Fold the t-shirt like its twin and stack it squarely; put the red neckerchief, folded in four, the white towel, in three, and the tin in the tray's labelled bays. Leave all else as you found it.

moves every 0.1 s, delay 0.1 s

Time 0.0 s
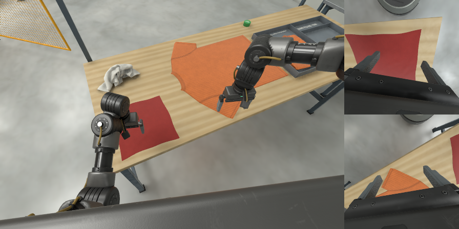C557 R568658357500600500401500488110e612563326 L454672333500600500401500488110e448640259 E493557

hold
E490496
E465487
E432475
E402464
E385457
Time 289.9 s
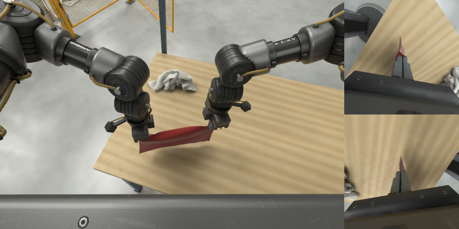C558 R542648327500600500524500403002e595551327 L479647312500600500477500597001e428552330 E500558

R513501505500491500500 L520502486500490500500e526501502
R514501505501490500500 L520501485500490500500e526501501
R514502505500490500500 L520501485500491500500
R513501506500491500500 L520501486500491500500
R512502505500492500500 L518502487500492500500
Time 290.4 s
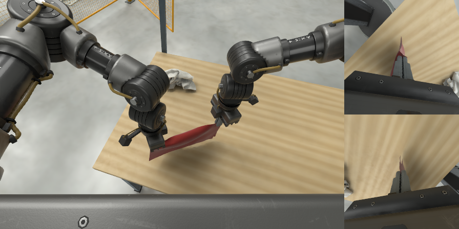C558 R548648329500600500538500408002e601550325 L488647305500600500462500593001e441553331 E500558

R510501505500493500500 L515502489500493500500e523498498
R508501504500495500500 L512501492500495500500e520493498
R505500502500496500500 L508500495500496500500e515491498
R503500500 L504500497e507495499
Le502497500
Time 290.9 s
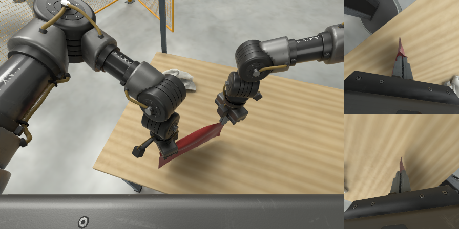C558 R552648331500600500548500412002e604550323 L495648301500600500453500588001e450551330 E500558

hold
hold
hold
R500500500
hold
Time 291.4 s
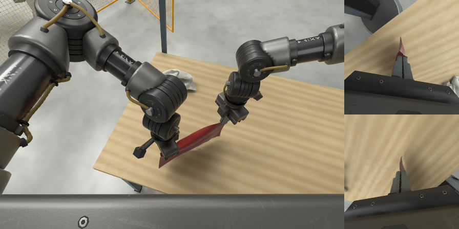C558 R552649331500600500548500412002e605550323 L495648301500600500453500588001e450551330 E500558

hold
hold
hold
R499502502 L499503501
R498505504 L497506503
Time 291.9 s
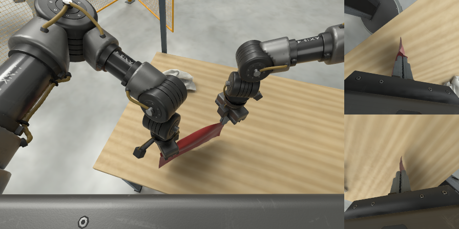C558 R552649332500600500548500412002e604550324 L495649301500600500453500588001e450551330 E500558

R497508507 L495509506
R495510509 L494511509
R493512511 L493513511
R492513514501500500500 L492514513
R492513516 L491514515
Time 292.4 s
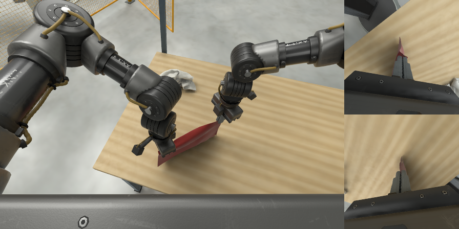C558 R549654337500600500548500412002e600554325 L492654306500600500453500588001e445556330 E500558

R492513517 L491514516
R492513517 L490514516
R491514516 L491514516
R491515515 L491514516
R492514516 L491515515
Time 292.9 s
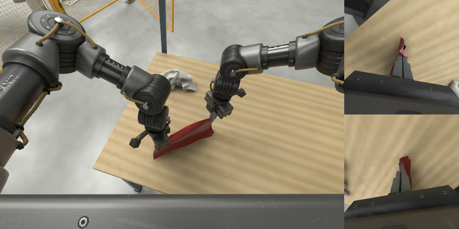C558 R544663346500600500548500412002e593560327 L487663315500600500453500588001e438561330 E500558

R492515516 L491515515
R492515516 L492514516
R492515515 L491515516e493506499
R492515515 L491515515
R492515515 L492515515
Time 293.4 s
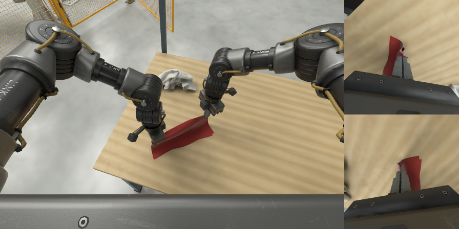C558 R540671354500600500548500412002e584566328 L483671323500600500453500588001e434565330 E500558

R492515515 L492515514
R492515515 L491516514
R493516515 L492516514
R493516515 L492516515
R492515515 L492515515
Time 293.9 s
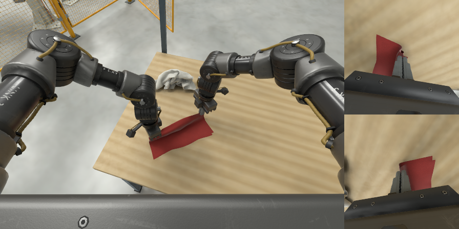C558 R537678361500600500548500412002e574573328 L479678330500600500453500588001e431570328 E500558

R492515515 L492515515
R492514515 L491514515e493515496
R493512514 L492512513
R493508513 L493509512
R495506510 L494506510
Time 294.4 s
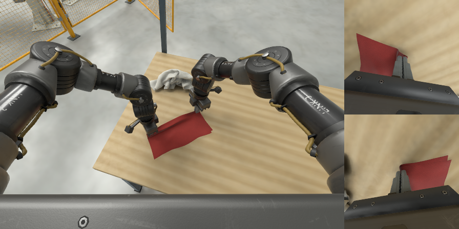C558 R532685369500600500548500412002e561579327 L475685338500600500453500588001e429576327 E500558

R497504507 L496503507
R499502504 L498501503
hold
L500500500
hold
hold
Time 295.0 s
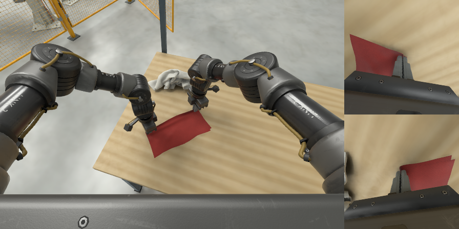C558 R531686371500600500548500412002e557581326 L474686339500600500453500588001e429576327 E500558

hold
R500499500500500500510 L500500500500499500510
R500499500500500500511 L500499500500499500511
hold
hold
R500500499 L501500500
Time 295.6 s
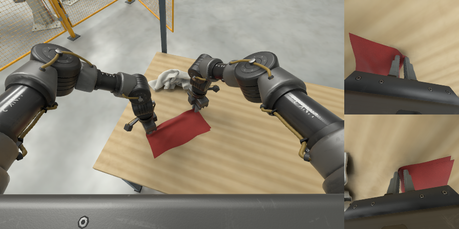C558 R532686371500600500548500412013e557581326 L474686339500600500452500588012e429576327 E500558

hold
hold
hold
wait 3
R499500500e498507498
Re498512496
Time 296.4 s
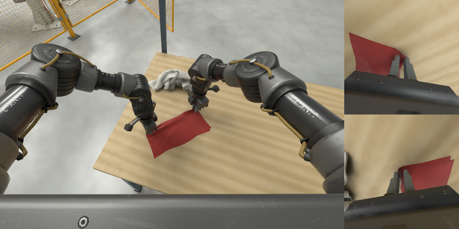C558 R531686370500600500548500412013e557582325 L474686339500600500452500588012e429576327 E500558

Re498513495
Re499511496
Re498510496
Re498509496
Re498509496
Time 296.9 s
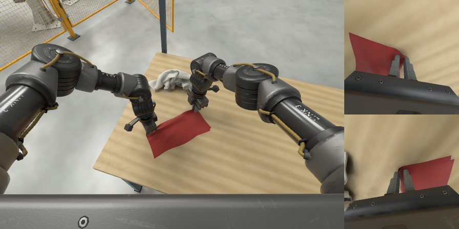C558 R531686370500600500548500412013e556588323 L474686339500600500452500588012e429576327 E500558

hold
Re501508497
hold
R501500499e504509497
Re505509497
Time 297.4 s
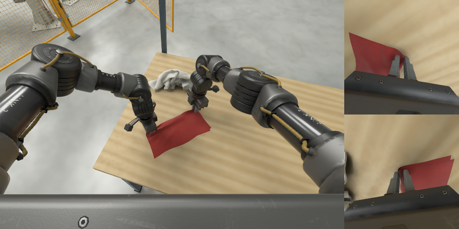C558 R531686370500600500548500412013e557591322 L474686339500600500452500588012e429576327 E500558

Re506511496
Re505510496
Re506512494
Re507514493
Re506516492
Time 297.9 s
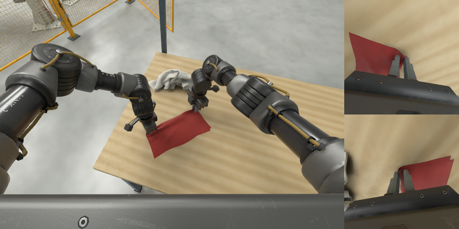C558 R531686370500600500548500412013e560597319 L474686339500600500452500588012e429576327 E500558

Re504515492
R500500501e502513492 L499500501
R499500502e498507496 L498500503
R497500504e495501499 L497500504
R495500508e490494503 L496500507
